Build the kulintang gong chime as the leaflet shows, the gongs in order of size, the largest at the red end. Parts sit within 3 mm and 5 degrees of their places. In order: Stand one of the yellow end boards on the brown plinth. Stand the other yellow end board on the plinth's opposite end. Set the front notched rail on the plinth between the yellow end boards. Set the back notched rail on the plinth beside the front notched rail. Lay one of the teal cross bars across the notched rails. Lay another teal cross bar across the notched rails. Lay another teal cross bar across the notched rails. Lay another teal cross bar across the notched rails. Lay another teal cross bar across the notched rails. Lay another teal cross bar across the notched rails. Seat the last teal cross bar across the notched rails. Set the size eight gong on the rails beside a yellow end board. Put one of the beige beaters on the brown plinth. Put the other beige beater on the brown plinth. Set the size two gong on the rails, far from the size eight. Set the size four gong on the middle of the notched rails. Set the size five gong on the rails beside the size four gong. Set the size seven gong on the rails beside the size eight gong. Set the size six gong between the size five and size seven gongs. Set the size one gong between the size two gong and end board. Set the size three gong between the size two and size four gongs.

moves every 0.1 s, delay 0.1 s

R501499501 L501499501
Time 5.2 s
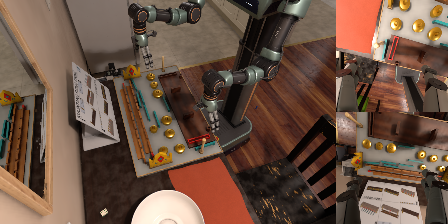C551 R468680489500600500550500413126t500425646i512574647m488574647e529644536 L544708411500600500450500587126t500575645i512426647m488426647e611667451

B503503496
B512512485
B524522472
B534531460
B540536454
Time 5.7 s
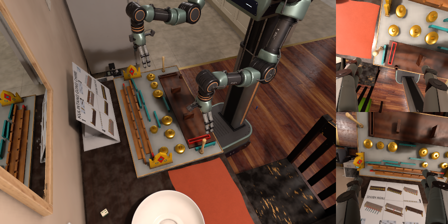C551 R463680491500600500545500411126t500425646i512574647m488574647e527644533 L535707408500600499455500590126t500575645i512426647m488426647e605667445

B541537453
B537533457
B528525467
B517516479
hold
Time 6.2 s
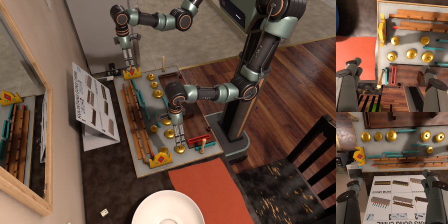C551 R447681487500600501531500405126t500425646i512574647m488574647e518645522 L505709396500600501469500595126t500575645i512426647m488426647e581667423

hold
hold
hold
hold
hold
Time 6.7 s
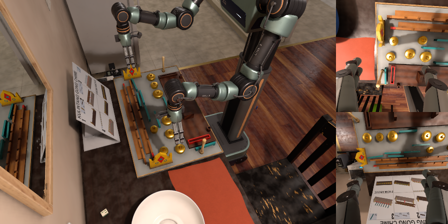C551 R448680490500600500530500405126t500425646i512574647m488574647e517645521 L506708398500600500470500595126t500575645i512426647m488426647e579667422

hold
hold
hold
hold
R501502504t500502500i500498500m500498500 Lt500497500i500503500m500503500
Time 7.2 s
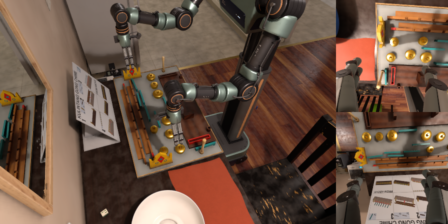C551 R448680489500600500530500405126t500425646i512574647m488574647e517644521 L505708397500600500470500595126t500575645i512426647m488426647e579667422

R499505506t500511500i500489500m500489500 Lt500489500i500511500m500511500
R499506507t500512500i500488500m500488500 Lt500488500i500512500m500512500
R500505508t500511499i500489499m500489499 Lt500489500i500511500m500511500
R501505508t500508499i500490499m500490499 Lt500492500i500511500m500511500
R501506508t500506500i500489500m500489500 Lt500494500i500511500m500511500
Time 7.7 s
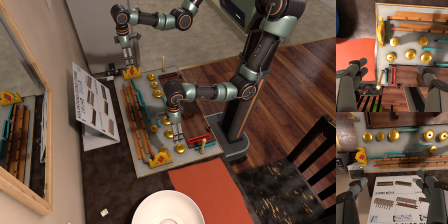C551 R447683492500600500530500405105t500438646i512560647m488560647e517646523 L505708397500600500470500595106t500562646i512439647m488439647e579667422

R500508511t500506500i500488500m500488500 Lt500495500i500511500m500511500
R499511515t500506500i500487500m500487500 Lt500494500i500511500m500511500
R498514518t500507500i500488500m500488500 Lt500493500i500511500m500511500
R498515519t500508500i500488500m500488500 Lt500492500i500511500m500511500
R498515520t500508500i500488500m500488500 Lt500492500i500511500m500511500
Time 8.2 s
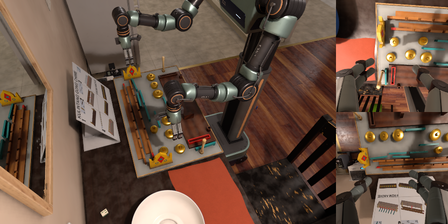C551 R446689498500600500530500405079t500447646i512543647m488543647e518649527 L505708397500600500470500595080t500553646i512456647m488456647e579667422

R499515519t500509500i500488500m500488500 Lt500491500i500512500m500512500
R498515519t500509500i500488500m500488500 Lt500491500i500512500m500512500
R498515519t500509500i500488500m500488500 Lt500491500i500512500m500512500
R499515521t500511500i500488500m500488500 Lt500490500i500513500m500513500
R498515521t500512500i500495500m500495500 Lt500489500i500506500m500506500
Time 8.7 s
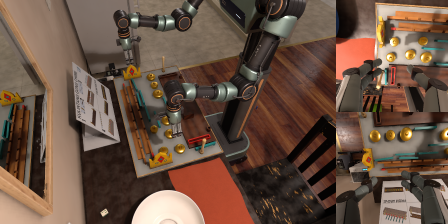C551 R445698508500600500530500405049t500460646i512526647m488526647e518653535 L505708397500600500470500595051t500540646i512472647m488472647e579667422

R498515521t500512500i500495500m500495500 Lt500488500i500506500m500506500
R498515520t500512500 Lt500487500i500504500m500504500
R498515519t500502499 Lt500497499i500504499m500504499
R499515520t500509498i500491498m500491498 Lt500490496i500509497m500509497
R499515520t500503500i500499500m500499500 Lt500497499i500502499m500502499
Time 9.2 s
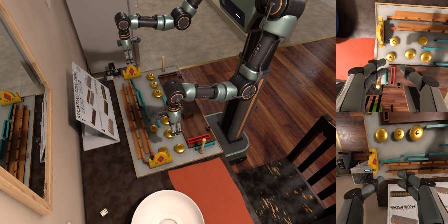C551 R443706518500600500530500405028t500474645i512520647m488520647e519656542 L505708397500600500470500595028t500526646i512481647m488481647e579667422

R499515520t500510498i500494498m500494498 Lt500489497i500506498m500506498
R498515520t500500501i500504501m500504501 Lt500485496i500509497m500509497
R498515519t500500501 Lt500502501i500498501m500498501
R498514518i500504501m500504501 Lt500505503i500494502m500494502
R499513517
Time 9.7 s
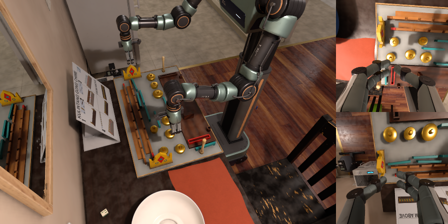C551 R442715529500600500530500405022t500479645i512518646m488518646e519658549 L505708397500600500470500595011t500515643i512487645m488487645e579667422

R499511515
R499510512
R500509511
R500509511
R500509511
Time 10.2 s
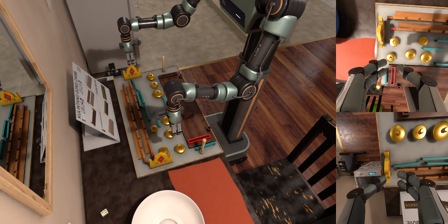C551 R441721536500600500530500405023t500479646i512519647m488519647e518658554 L505708397500600500470500595023t500521646i512481646m488481646e579667422

R500508509
R500506506
R500504504
R500502502
R501501502
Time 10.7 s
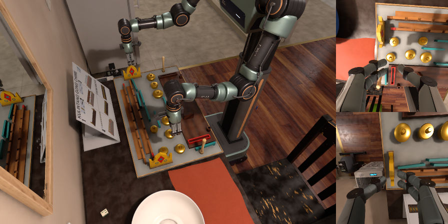C551 R440725539500600500530500405023t500479646i512519647m488519647e518658556 L505708397500600500470500595023t500521646i512481646m488481646e579667422

R501502502
R501503502
R501501501
hold
hold
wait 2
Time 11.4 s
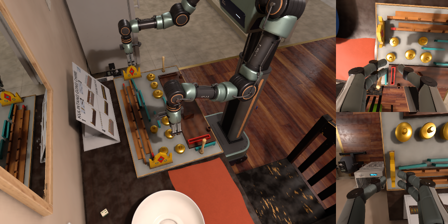C551 R440726540500600500530500405023t500479646i512519647m488519647e518657556 L505708397500600500470500595023t500521646i512481646m488481646e579667422

R502498501 L502498501
hold
hold
R502499500
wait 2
R501504499 L501499500
R500510498499501500500
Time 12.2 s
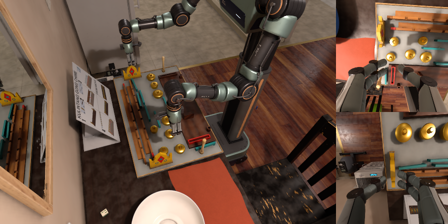C551 R441726540500600500530500405023t500479646i512519647m488519647e518658557 L505708397500600500470500595023t500521646i512481646m488481646e579667422

R500516498
R500517500t500505500i500496500m500496500
R501516500i500495500m500495500
R501511500t500506500
R502505500t500506500i500495500m500495500
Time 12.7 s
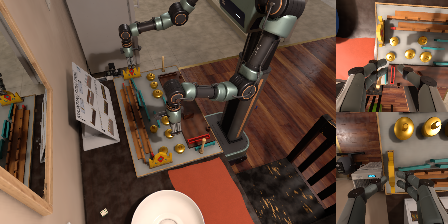C551 R440734539501600499529499404018t500482646i512517647m488517647e516656555 L505708397500600500470500595023t500521646i512481646m488481646e579667422

Rt500505500i500495500m500495500
R502499501t500506500i500495500m500495500
Rt500502499i500499499m500499499
Rt500510495i500494497m500494497
Rt500518491i500487494m500487494
R501498501t500522488i500483492m500483492
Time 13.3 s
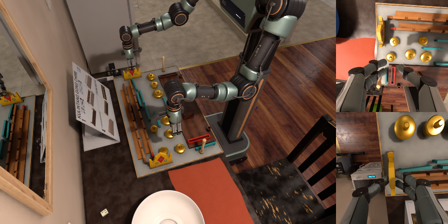C551 R440736539500600499529499404009t500487646i512513647m488513647e516656555 L505708397500600500470500595023t500521646i512481646m488481646e579667422

R501492500
R501485500
R504475500i500483493m500483493
R511469501
R527475501
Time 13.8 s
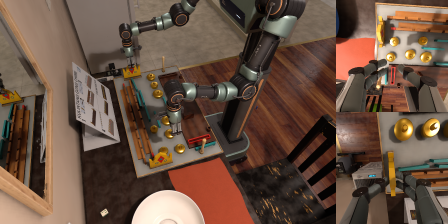C551 R441730539500600499529499404006t500489645i512512646m488512646e518658556 L505708397500600500470500595023t500521646i512481646m488481646e579667422

R544486501
R558495501
R565498500
R567500500499499500500
R568500501
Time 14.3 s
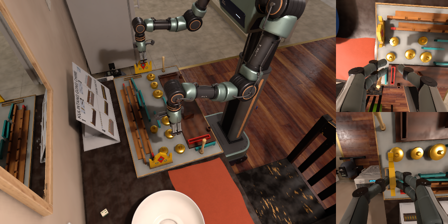C551 R463723539500600499529499404006t500489645i512512646m488512646e540670562 L506708397500600500470500595023t500521646i512481646m488481646e579667422

R564500501
R560500500
R549503500
R536506501
R520506501500500499500
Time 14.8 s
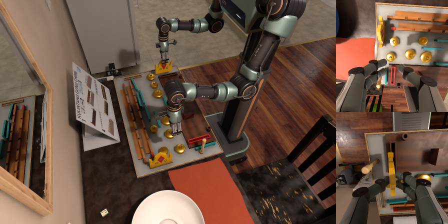C551 R495724540499600498530499405006t500489645i512512646m488512646e571674566 L506708397500600500470500595023t500521646i512481646m488481646e579667422

R508505500
R502503500500500499500
hold
hold
hold
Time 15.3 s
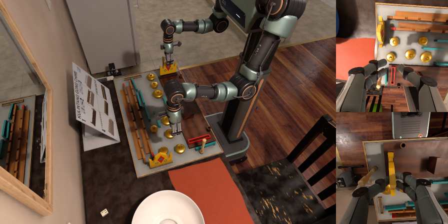C551 R501726540500600498530498405006t500489645i512512646m488512646e576674565 L505708397500600500470500595023t500521646i512481646m488481646e579667422

R502499501498500500500
R501500501497500499500
R501502501
R500503500498500500500
R501505500
